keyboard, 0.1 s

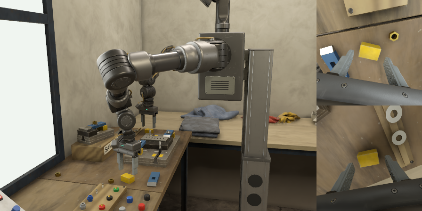R -65 491 1745, 1 100 0, -87 0 50, 66. L -128 490 1097, 0 100 0, -79 0 61, 66. Base. Camera 542, 0 21 98, 100 1 0

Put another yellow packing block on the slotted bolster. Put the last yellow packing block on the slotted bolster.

R> f7 L> f7 s1
